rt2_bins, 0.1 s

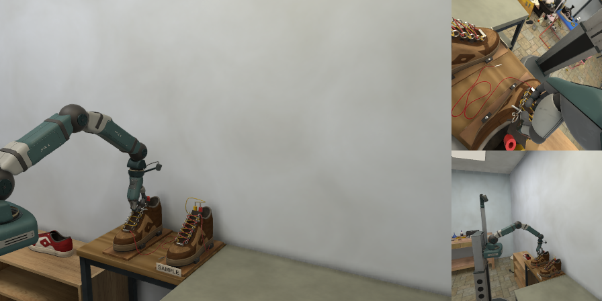R 666 68 161, 43 15 -89, -85 -24 -46, 4, tips 17 33 106, 18 61 108, 7 43 74. Camera -510 -1370 876, 74 62 -25, 64 -77 0

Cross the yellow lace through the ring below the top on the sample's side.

0 131 122 125 127 134 125 243 128 128 128 128 128 128 128 128 128
